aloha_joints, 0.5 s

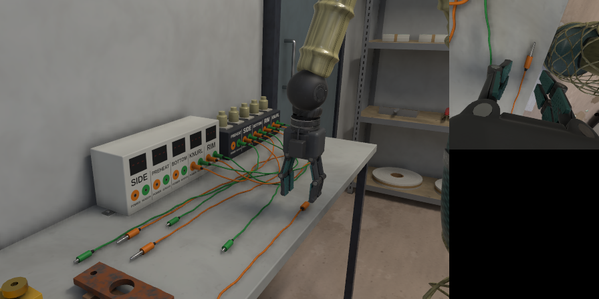R joints 153 -6 25 135 -22 -20 152, 481 -36 61, 0 -2 -100, -96 29 -1, 56. Torso joints 541. Camera 423 799 433, 26 -91 -32, -96 -28 -1
[2.674, -0.102, 0.436, 2.354, -0.375, -0.352, 2.653, 0.50, 0.541]

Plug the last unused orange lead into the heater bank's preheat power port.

[2.608, -0.161, 0.404, 2.362, -0.373, -0.253, 2.645, 0.19, 0.541]
